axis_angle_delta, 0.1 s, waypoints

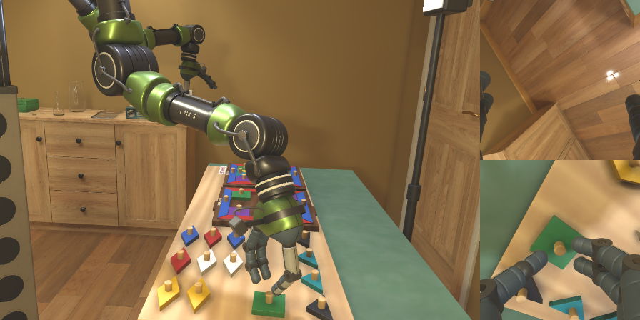R 123 -672 67, 2 10 -99, 17 98 11, 24, tips 0 -21 145, 12 20 146, -12 20 147. L 727 220 256, 48 0 -88, -88 0 -48, 126, tips 0 75 145, 12 -74 147, -12 -74 147. Base. Camera -350 -1049 427, 70 67 -25, 70 -71 4

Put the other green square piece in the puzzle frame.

right position: 0.1 0.1 -2.0; gripper: 1.2; thumb: 0.0 0.7 0.0; index: 0.0 -0.6 0.0; middle: 0.0 -0.8 0.0
left position: 0.0 0.1 0.0; rotation: -0.64 -0.77 0.00 0.1
base: 0.0 0.0 0.0
